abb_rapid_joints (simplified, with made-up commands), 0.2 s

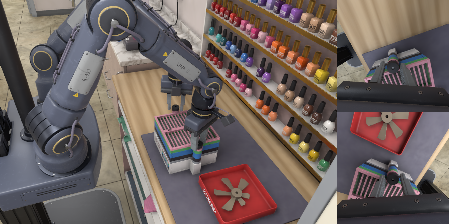R joints -22 32 -31 101 -6 49 60, 465 -244 144, 0 -1 -100, -88 -48 1, 35. L joints -24 51 14 85 -32 61 -62, 465 -40 143, 0 1 -100, 91 -42 -1, 35. Torso joints 529. Base. Camera 141 -803 755, 29 74 -61, 94 -34 3
T_ROB_R: MoveAbsJ [-21.8,32.0,-30.7,100.9,-6.4,49.2,60.5], v10, fine, tool0;
T_ROB_R: g_MoveTo 34.9;
T_ROB_L: MoveAbsJ [-23.7,50.5,13.9,85.2,-31.9,61.5,-61.6], v10, fine, tool0;
T_ROB_L: g_MoveTo 35.1;
Set_torso [529.1];
Set_base [0.0,0.0,0.0];

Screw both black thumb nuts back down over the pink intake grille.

T_ROB_R: MoveAbsJ [-16.9,30.6,-24.0,101.0,-11.3,49.5,38.0], v150, fine, tool0;
T_ROB_L: MoveAbsJ [-27.2,50.1,8.0,84.9,-26.7,60.2,-38.7], v150, fine, tool0;
